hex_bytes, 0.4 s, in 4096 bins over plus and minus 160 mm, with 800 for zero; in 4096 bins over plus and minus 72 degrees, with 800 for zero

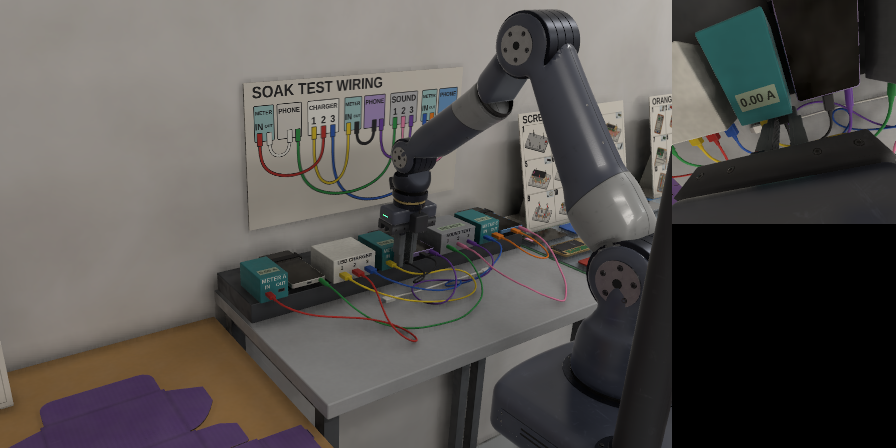R 144 526 1195, -4 100 5, 84 0 54, 15. Base. Camera 591, 0 35 94, 100 -1 0

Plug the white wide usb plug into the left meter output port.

7FF8047FC800805800BA0800800800
